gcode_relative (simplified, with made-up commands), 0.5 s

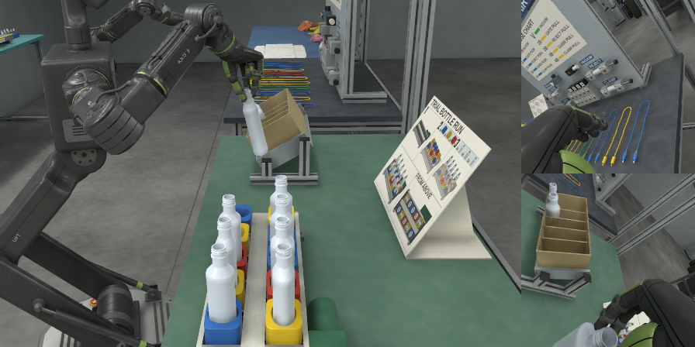R 408 -316 335, 20 -6 -98, 69 71 10, 15, tips 15 31 124, 25 62 126, 7 61 125, -10 43 56, -22 42 51. L 373 413 337, 30 10 -95, -89 -32 -31, 96, tips 15 12 123, 21 -106 124, 4 -106 125, -13 -107 122, -28 -104 102. Base. Camera 158 -1523 654, 21 90 -39, 97 -23 -2

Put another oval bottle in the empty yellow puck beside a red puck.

T1 G91 G1 X-36.2 Y-112.3 Z-20.7 A1.6 B6.3 C-0.2 S0.2
T1 M100 (thumb) 0.9 0.4 -0.5
T2 G91 G1 X-0.3 Y-0.3 Z0.2
